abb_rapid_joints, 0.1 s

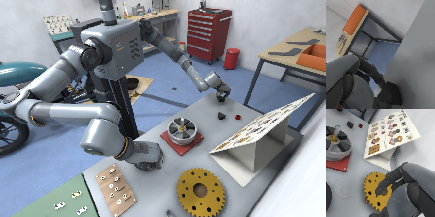R joints -8 78 10 110 96 -62 -28, 500 -420 190, 0 0 -100, 77 64 1, 20, tips 17 21 124, 26 72 125, 6 44 75, -13 40 66. L joints 35 35 -51 83 8 -95 86, 614 276 31, -12 23 -97, -69 -72 -8, 13, tips 17 -25 123, 25 -67 124, 6 -44 73, -13 -40 64. Torso joints 733. Base. Camera 688 -622 668, -39 65 -66, 88 47 -6
T_ROB_R: MoveAbsJ [-8.0,78.0,10.1,110.4,96.2,-62.4,-27.6], vmax, fine, tool0;
T_ROB_R: g_MoveTo 20.4;
T_ROB_R: Set_thumb [16.7,21.0,123.7];
T_ROB_R: Set_index [25.8,72.0,125.4];
T_ROB_R: Set_middle [5.6,43.9,74.7];
T_ROB_R: Set_ring [-13.1,40.3,66.3];
T_ROB_L: MoveAbsJ [34.9,35.4,-50.6,83.0,8.0,-95.1,86.3], vmax, fine, tool0;
T_ROB_L: g_MoveTo 13.4;
T_ROB_L: Set_thumb [16.8,-25.4,123.5];
T_ROB_L: Set_index [25.3,-66.6,124.4];
T_ROB_L: Set_middle [5.6,-44.1,72.6];
T_ROB_L: Set_ring [-13.2,-40.5,64.4];
Set_torso [733.2];
Set_base [0.0,0.0,0.0];

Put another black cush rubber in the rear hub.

T_ROB_R: g_MoveTo 20.5;
T_ROB_R: Set_thumb [16.8,21.1,123.8];
T_ROB_R: Set_index [25.4,72.1,125.3];
T_ROB_R: Set_middle [5.6,43.9,74.0];
T_ROB_R: Set_ring [-13.2,40.5,66.4];
T_ROB_L: g_MoveTo 0.0;
T_ROB_L: Set_thumb [17.7,-31.9,121.6];
T_ROB_L: Set_index [25.3,-60.1,123.2];
T_ROB_L: Set_middle [5.6,-44.1,69.7];
T_ROB_L: Set_ring [-13.2,-40.5,61.5];
